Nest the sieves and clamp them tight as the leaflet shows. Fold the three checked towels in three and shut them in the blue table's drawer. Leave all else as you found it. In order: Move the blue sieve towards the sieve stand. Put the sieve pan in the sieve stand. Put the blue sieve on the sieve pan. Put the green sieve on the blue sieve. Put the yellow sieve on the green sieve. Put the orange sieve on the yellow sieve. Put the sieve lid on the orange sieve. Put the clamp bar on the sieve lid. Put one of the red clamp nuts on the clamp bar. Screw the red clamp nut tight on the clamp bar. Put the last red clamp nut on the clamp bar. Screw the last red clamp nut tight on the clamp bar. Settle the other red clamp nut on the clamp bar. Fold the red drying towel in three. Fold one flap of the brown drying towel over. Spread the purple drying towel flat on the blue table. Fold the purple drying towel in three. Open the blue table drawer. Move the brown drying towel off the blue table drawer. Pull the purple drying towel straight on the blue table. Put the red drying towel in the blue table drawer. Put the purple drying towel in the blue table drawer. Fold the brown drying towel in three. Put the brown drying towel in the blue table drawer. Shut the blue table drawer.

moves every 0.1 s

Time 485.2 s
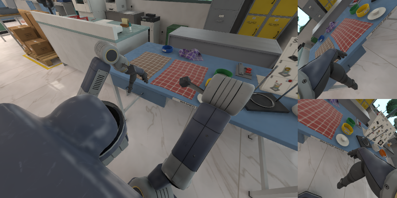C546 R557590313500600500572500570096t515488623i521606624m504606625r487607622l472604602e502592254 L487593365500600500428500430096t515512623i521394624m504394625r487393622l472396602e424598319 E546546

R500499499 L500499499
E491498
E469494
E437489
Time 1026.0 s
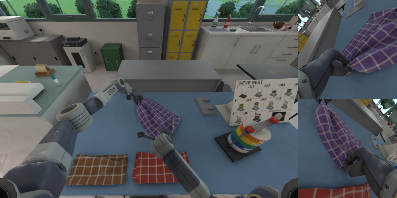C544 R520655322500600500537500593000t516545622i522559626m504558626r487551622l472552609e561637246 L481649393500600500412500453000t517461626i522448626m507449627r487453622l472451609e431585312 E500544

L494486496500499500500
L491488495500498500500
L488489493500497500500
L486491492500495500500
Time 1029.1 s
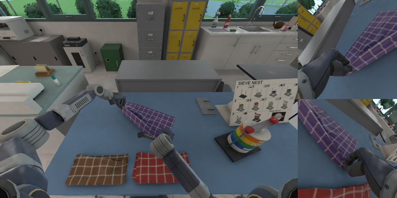C544 R520655322500600500537500593000t516545622i522559626m504559626r487551622l472552609e561637246 L454644380500600500429500429000t517461626i522448626m507449627r487453622l472451609e399586294 E500544

R501494499e503494505 L501494499e500493501
R501487499e503487503 L500486499e500486501
R501480499e501481503 L500479499e500481501
R501475498e502479507 L501474499e500478501
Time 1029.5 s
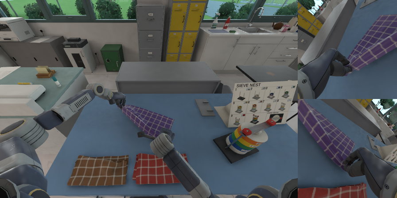C544 R521654322500600500537500593000t516545622i522559626m504559626r487551622l472552609e561638247 L454643380500600500429500429000t517461626i522448626m507449627r487453622l472451609e399586294 E500544

R501476498e503479507 L501475499e500478501
R501479499e501480504 L500478499e501480501
R501480499e500480502 L500480499e501481500
R501480499e500480502 L500480500e501481501
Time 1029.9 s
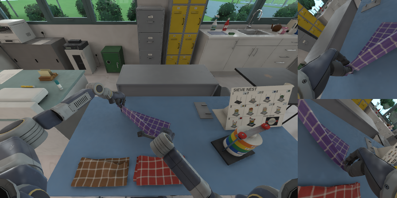C544 R521653322500600500537500593000t516545622i522559626m504559626r487551622l472552609e562638248 L454642380500600500429500429000t517461626i522448626m507449627r487453622l472451609e399586294 E500544

R501481499e500480502 L500480499e501481501
R501482499e500480501 L501481499e501482501
R501481499e500480501 L501481499e501481500
R501480499e500480502 L501479499e501481501
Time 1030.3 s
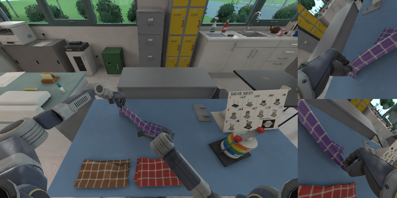C544 R521653322500600500537500593000t516545622i522559626m504559626r487551622l472552609e562638248 L454642380500600500429500429000t517461626i522448626m507449627r487453622l472451609e399586294 E500544

R501480499e500480501 L500479499e501481500
R501484499e498480496 L500484499e502482500
R501492498e497485494 L500491499e502488500
Re499494497 L501497499e502496501
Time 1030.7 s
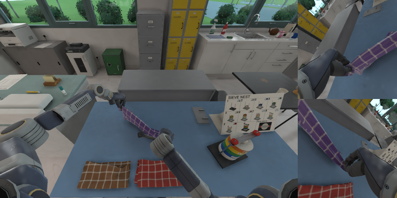C544 R521655322500600500537500593000t516545622i522559626m504559626r487551622l472552609e561637246 L453644380500600500429500429000t517461626i522448626m507449627r487453622l472451609e399586294 E500544

Le501500501
hold
hold
R501499499
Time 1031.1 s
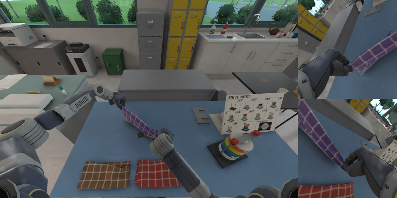C544 R521655322500600500537500593000t516545622i522559626m504559626r487551622l472552609e561637246 L454644380500600500429500429000t517461626i522448626m507449627r487453622l472451609e399585294 E500544

hold
hold
hold
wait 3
R500497500500501500500 L500498500501500499500
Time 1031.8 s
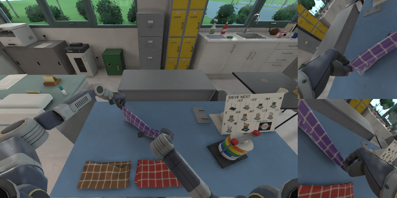C544 R521655322500600500537500593000t516545622i522559626m504559626r487551622l472552609e562637246 L454644380500600500429500429000t517461626i522448626m507449627r487453622l472451609e399585294 E500544

R499495503501501499500 L499496502501499499500
R499492507502502498500 L496494504502498498500
R498489510503503498500 L494492507503498498500
R496485512504503498500 L493491509504498497500
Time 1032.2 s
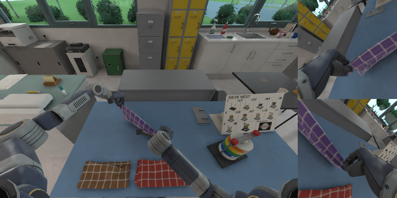C544 R520652325502600502539497592000t516545622i522559626m504559626r487551622l472552609e565635256 L452642381502600503431503428000t517461626i522448626m507449627r487453622l472451609e399586293 E500544

R495483514505503498500 L492489510504497496500
R495483515505503498500 L492488510504497496500
R495483515505504497500 L492488511505497496500
R495483515506504497500 L492489511505497497500
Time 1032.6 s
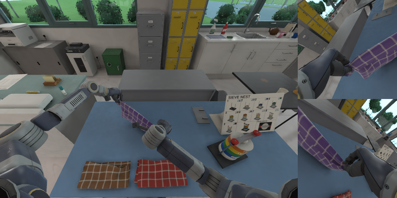C544 R518645331506599509543489589000t516545622i522559626m504559626r487551622l472552609e564631270 L449637387507599509434511426000t517460625i522447626m507449627r487453622l472451609e398587292 E500544

R495483515506504497500 L493489511505497497500
R496483515505504498500 L493488510505497496500
R495482515505503498500 L492488510505497496500
R495482515505503497500 L492489510504498497500
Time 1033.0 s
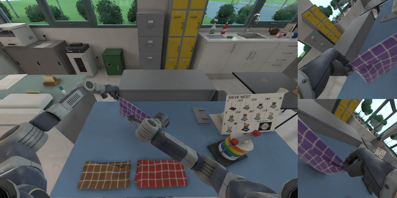C544 R515637340511598518548479585000t516545622i522559626m504559626r487551622l472552609e561627280 L445632393513598517439522424000t518458625i522446627m507449627r487453622l472451609e398588291 E500544

R495483515505504497500 L493489511504498496500e503498504
R496483515505504498500 L494489511505497496500
R496483515505504498500 L493489510505497497500
R496485514505503498500 L494490508504497497500
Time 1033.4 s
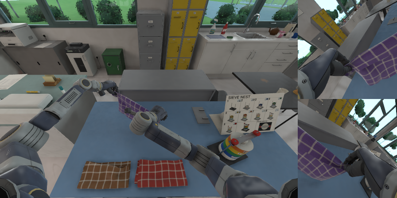C544 R513630347516596524553471580000t516545622i522559626m504559626r487551622l472552609e557622288 L441628398517595524443530423000t518458625i522446627m507449627r487453622l472451609e399588292 E500544

R496487511505502498500 L495491507503498497500
R498490507503502498500 L497493505503498498500
R500494504 L499495503
R501497502501501500500
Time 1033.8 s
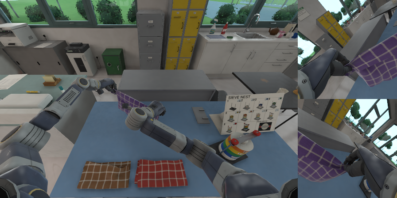C544 R512626351520594527554466577000t516545622i522559626m504559626r487551622l472552609e554619292 L440625401520594529446535423000t518458625i522446627m507449627r487453622l472451609e399589292 E500544

R501499499501500500500
hold
hold
hold
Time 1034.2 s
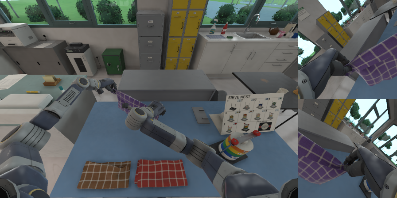C544 R511625351520594528554466577000t516545622i522559626m504559626r487551622l472552609e554619292 L440625401519594529446535423000t518458625i522446627m507449627r487453622l472451609e399589292 E500544

hold
hold
R502499499
hold
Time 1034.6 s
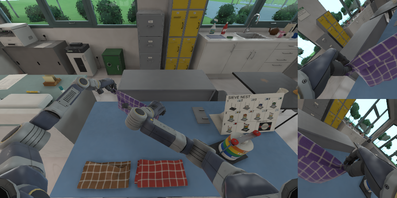C544 R511625351520594528554466577000t516545622i522559626m504559626r487551622l472552609e554619292 L440625401519594528446534423000t518458625i522446627m507449627r487453622l472451609e399589292 E500544

hold
hold
hold
hold
hold
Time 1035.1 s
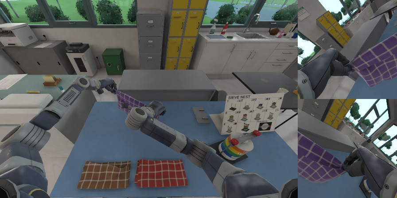C544 R512625351520594528554466577000t516545622i522559626m504559626r487551622l472552609e554619292 L440625401519594528446534423000t518458625i522446627m507449627r487453622l472451609e399589292 E500544

hold
hold
R503501501 L502500501
R505501503501500500500 L504502503501500499500
R508503508502500499500 L507504506502500498500
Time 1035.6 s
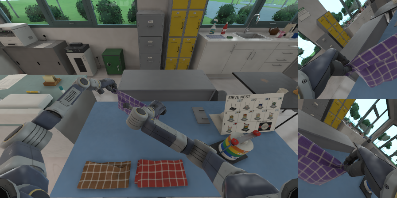C544 R513626353520594529554465577000t516545622i522559626m504559626r487551622l472552609e555619292 L440626403520593529447536423000t518458625i522446627m507449627r487453622l472451609e400589293 E500544

R510504512502500498500 L510507510502500498500
R512505515503500498500 L512508514503500499500
R514505517503500498500e510499501 L514510516503500499500
R515506517503500498500e510498501 L514510516503500498500
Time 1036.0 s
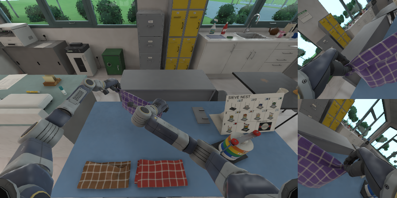C544 R518628360523592532553460575000t516545622i522559626m504559626r487551622l472552609e558619291 L445631410523592532447540425000t518458625i522446627m507449627r487453622l472451609e407592297 E500544

R514506518504500498500 L514510516504500498500
R513506516504500498500 L513510515504500498500
R512506514503500498500 L512511515503500498500
R509508510502500499500 L511511512503500499500
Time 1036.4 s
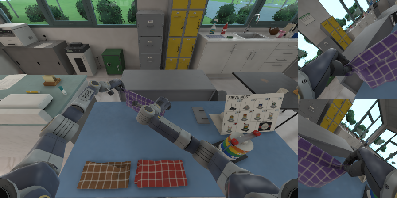C544 R523631368526589536551455573000t516545622i522559626m504559626r487551622l472552609e561619291 L451636417526589537449545427000t518458625i522446627m507449627r487453622l472451609e418593303 E500544

R505510505 L509511508502499499500
R500511498 L504512502
R497512493499500501500 L500513497500500500500
R494513490498500502500 L497514492499500501500
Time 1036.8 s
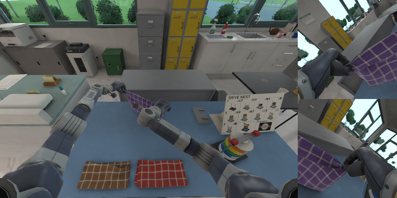C544 R523637367525590536552456573000t516545622i522559626m504559626r487551622l472552609e561621289 L452642418526589537449546427000t518458625i522446627m507449627r487453622l472451609e425593306 E500544

R493513488497500502500 L495514488498500502500
R492514486496500503500 L494514487497500502500
R491514485495500504500 L493514486497500503500
R490513484494500504500 L492512485496500503500
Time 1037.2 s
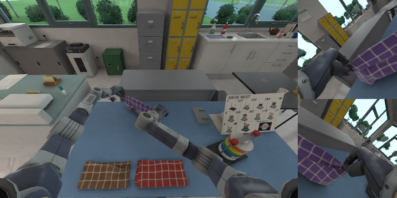C544 R519643361521593530554464576000t516545622i522559626m504559626r487551622l472552609e560623286 L448649413523591533448540425000t518458625i522446627m507449627r487453622l472451609e422597303 E500544

R489512483494500504500 L490511483494500504500
R489512482493500505500 L489510482493500505500e485498494
R489513481492500505500m500487494e497502498 L488510480493500505500
R488513481492500505500 L487509480492500505500
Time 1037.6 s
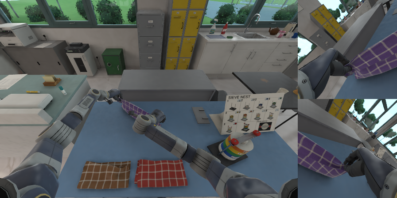C544 R513649353514597519556476579000t516545622i522559626m503558626r487551622l472552609e558625284 L443654406516596524445529421000t518458625i522446627m507449627r487453622l472451609e415597299 E500544

R488512481493500506500 L487508479492500506500
R489513481492500506500t504531482r500499500 L488508480492500506500
R489513481492500506500m502487494 L488509480491500506500
R489512482492500506500l500499500 L487509480491500506500
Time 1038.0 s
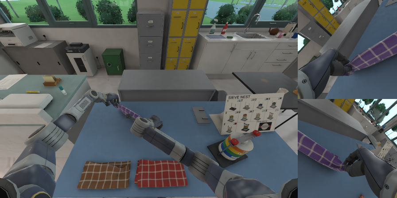C544 R508655346507599509557489581000t516545622i522559626m503558626r487550622l472552609e556626282 L438658398509599513444516419000t518458625i522446627m507449627r487453622l472451609e410596296 E500544

R488512482492500506500 L487509480491500506500
R489512483491500506500 L488508481491500507500
R490512483490500507500 L488508481490500507500
R490511483489500508500 L489508481489500508500
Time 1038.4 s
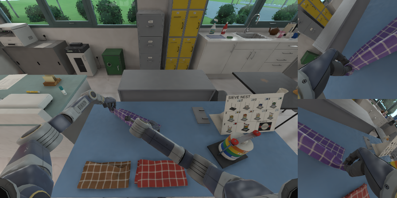C544 R502661337496600494558508581000t516544622i522559626m505558626r487550622l472551609e554628279 L430663389498600497443496418000t518458625i522446627m507449627r487453622l472451609e406594295 E500544

R490511483489500508500 L490508481488501508500t503461477
R490511483489500508500 L490507482488501508500e504488509
R490512483489500508500 L489508482488500509500
R490512483489500508500 L489508482488500509500
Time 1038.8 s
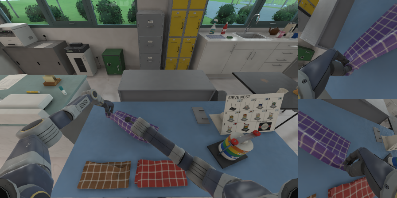C544 R497665330485597479556526579000t516544622i522558626m505558626r487550622l472551609e553629277 L425667381487597481444477420000t518457625i522446627m507449627r487453622l472451609e407590298 E500544

R490512484489500508500 L489508482488500508500
R491510485490500507500 L491506483489500508500
R492509487491500506500 L492505485490500507500
R495506491494500505500 L495504489493500505500
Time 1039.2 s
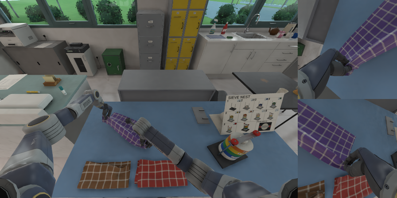C544 R492671323475590463552545573000t516544622i522558626m505558626r487550622l472551609e552630275 L420670373475590464448456426000t518457625i522445627m507449627r487453622l472451609e410589301 E500544

R498503494497500503500 L497502493496500503500
R500501496
hold
R501499499500500500500
hold
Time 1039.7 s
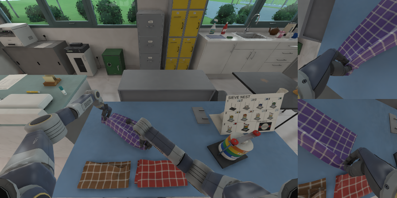C544 R491671322473588462551547572000t516544622i522558626m505558626r487550622l472551609e552630275 L419671373474589462449454427000t518457625i522445627m507449627r487453622l472451609e411588301 E500544

hold
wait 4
R501501499 L501500498
R500502499499500501500 L501501498500500501500
R500505499 L501504498499500501500
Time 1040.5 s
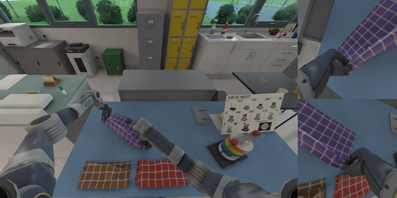C544 R491672322473588461551547572000t516544622i522558626m505558626r487550622l472551609e552630275 L419671372473589462449454427000t518457625i522445627m507449627r487453622l472451609e411589301 E500544

R501507499 L501506498
R501509498499500501500 L501508498499500501500
R501510498 L501510497
R500510498499500501500 L501510497499500501500
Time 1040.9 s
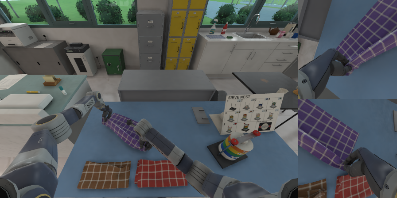C544 R491675322472587460550549571000t516544622i522558626m505558626r487550622l472551609e552631273 L419675372472588460450452428000t518457625i522445627m507449627r487453622l472451609e414590303 E500544

R500510498 L500509498
R500510498 L501508498
R501509498e502500502 L501508498500500501500
R501508498 L501508498
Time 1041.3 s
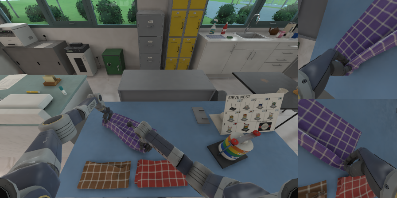C544 R491679321471587459550550571000t516544622i522558626m505558626r487550622l472551609e553631273 L419679372472587460450451429000t518457625i522445627m507449627r487453622l472451609e418592304 E500544

R501508499 L500508498
R500508498 L501506498
R500506499 L501505497500500500500
R501504499 L501503497
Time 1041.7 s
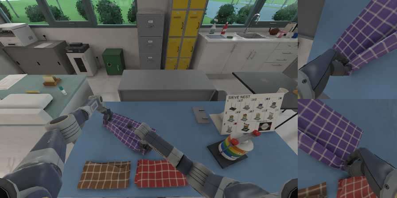C544 R490683321471587460550550571000t516544622i522558626m505558626r487550622l472551609e553631273 L419683372472587460450451429000t518457625i522445627m507449627r487453622l472451609e422594305 E500544

R501502499 L501501498
L501500498
hold
hold
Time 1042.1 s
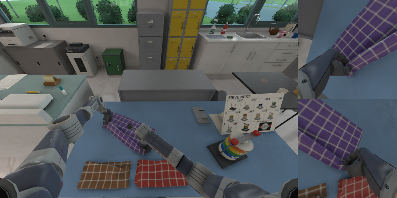C544 R490684321471587460550550571000t516544622i522558626m505558626r487550622l472551609e553631272 L419684372472587459450451429000t518457625i522445627m507449627r487453622l472451609e423594305 E500544

L501498498
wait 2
R501499499501499499500 L501498498501500499500
R500499498503499498500 L501498497503500498500
R500499498506499496500 L500499496507499496500
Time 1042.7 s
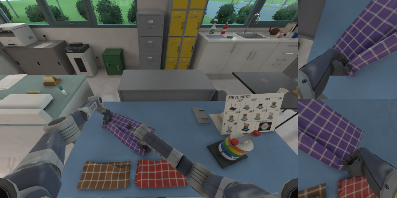C544 R490684321473588461550547572000t516544622i522558626m505558626r487550622l472551609e553631272 L419684372473588461450453428000t518457625i522445627m507449627r487453622l472451609e420594304 E500544

R500499498509499494500 L499499496510499494500
R499499497512499492500 L499498496512499492500e469506476
R500499497514499491500 L500498496513498491500
R500499497514498491500 L500499496514498490500
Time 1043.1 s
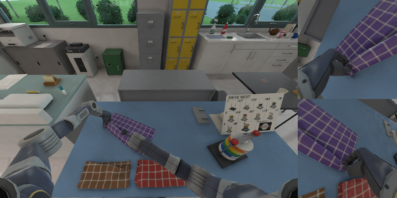C544 R491684321484596476553529580000t516544622i522558626m505558626r487550622l472551609e552632271 L419684371484596476447471420000t518457625i522445627m507449627r487453622l472451609e406598293 E500544

R500499497514498491500 L500498497514498490500
R500499498513498492500 L499499497513498491500
R500499498511499493500t504531482 L499499497511499493500t502462478
R500500498508499494500t502523489i498481492m500489495r500502500l500502500 L500500498509499495500t501471485i497520491m498510494r500498500l500498500
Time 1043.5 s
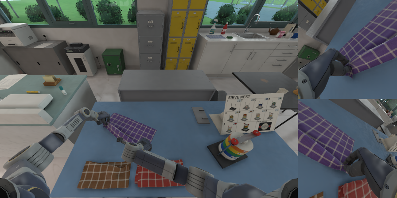C544 R491684321498600496553504584000t516544622i522558626m505558626r487550622l472552609e551632270 L419684371498600497447496415000t518457625i522445627m507449627r487453622l472451609e400605281 E500544

R501500499506499496500t500506498i499491497m500496498r500506500l500505500 L501500499506499496500t498488495i498509496m497503497r500495500l500495500
R501500499504500498500t499493502i500499499m500499499r500508500l500507500 L501500499503500498500t497506500i499497499m498493499r500491500l500490500
Rt499490502i500501499m500501499r500508500l500506500 L501499498502500499500t497504500i499501499m499497499r500494500l500495500
R501500499501500499500t499488502i500502499m500502499l500506500 Lt497512500i499494498m499490499r500492499l501493500
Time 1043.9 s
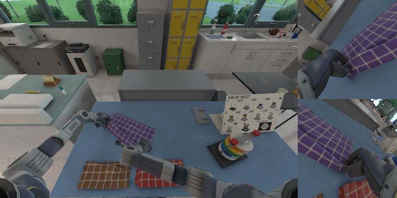C544 R491684321501600501553499585006t515537624i521558625m504558625r487559622l472559609e550632270 L419684371501600502447502415002t515461624i521445626m504445625r487445622l472443609e400607277 E500544

R501500499t500493501i500503500m500503500r500504500l500505500 L500499498501500499500t499506500i500497499m499496500r500496500l500496500
R500500499501500500500t500496500i500503500m500503500r500503500l500505500 L501500499t500507500i500493500m500493500r500492500l500493500
R500501499501500500500t500498500i500503500m500503500r500503500l500504500 L501500499501500500500r500495500l500495500
L501500499t500504500i500495500m500496500r500495500l500494500
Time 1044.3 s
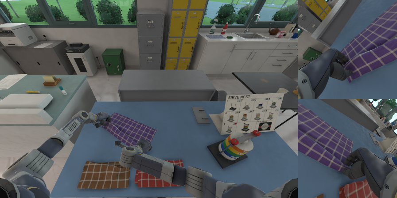C544 R491684322501600502553497585016t515531625i521562625m504562625r487563622l472565609e550632270 L419684371502600503447504415017t515469624i521437625m504437625r487437621l472435609e400608276 E500544

R501502499t500499500i500502500m500502500r500502500 L501501499t500503500i500497500m500497500r500497500
R501503499501500500500 L501502499501500499500
R501503499 L501503499
R501504499 L501504498
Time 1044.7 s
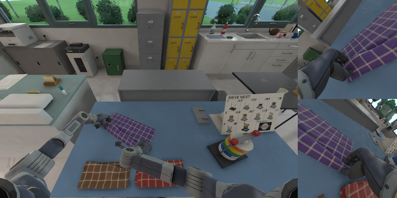C544 R490686322502600503553496585018t515531624i521563625m504564625r487564622l472566609e550632270 L419686371503600504447505415022t515472624i521435625m504434625r487435622l472432609e401609276 E500544

R501504499t500499500i500501500l501501500 L501503499t500501500i500499500m500499500r500498500l500499500
R501503499500500499500 L500502499
R501503499l500501500 L500502498i500499500r500499500
hold
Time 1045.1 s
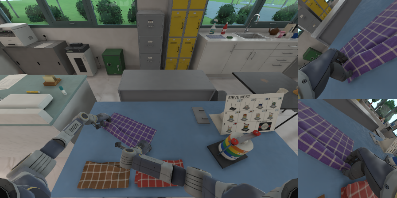C544 R491687322503600503553496585019t515530624i521564625m504564625r487564622l473566609e549632270 L419687371503600504447505415023t515472624i521434625m504434625r487433622l472431609e402610276 E500544

Lt500501500
Rt500499500 Lt500502500
R501500499
Rt500497500i500501500m500502500r500502500l500501500 Lt501505500i500498500m500498500r500498500l500498500
Lt501505501
R500501498t500495500i500503500m500503500r500503500l500503500 L500501497t501508501i500496500m500496500r500496500l500495500
Rt500495500i500502500 L499501496t501508501
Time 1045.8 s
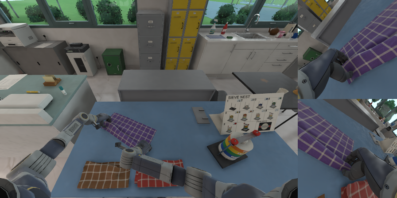C544 R490687321502600503553496585023t515529624i521566625m504566625r487567622l472569609e549632270 L418687371503600504447505415029t515475624i521431625m504430625r487430622l472428609e402610276 E500544

Rt500493501i500503500m500503500r500503500l500503500 L499501496t501510501i500496500m500496500r500496500l501496500
R500501498t499493501 L499501496t500510500i500496500m500497500r500497500l501497500
Rt499492501i500503500m500503500r500503500l500503500 L499502496t500510500i500496500m500496500r500496500l500497500
R500501497t500491501 L499502496t500509500i500496500m500496500r500496500l500496500
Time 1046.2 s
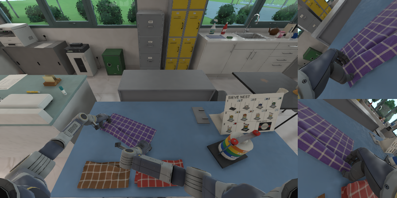C544 R490687321502600503553496585030t515524624i521570625m504569625r487570622l472572609e549632270 L418687370503600504447505415042t515483624i521426625m504426625r487425622l473423609e401610276 E500544

R499501497t500490501i500503500m500503500r500503500l500504500 L499501495t500510500i500496500m500495500r500496500l500495500
L499502495t501509500i500496500r500496500
R500501498t500491500i500503500m500504500r500503500l500503500 L499502496t501509500i500496500m500496500r500495500l500496500
L499502496i500496500m500497500l500497500
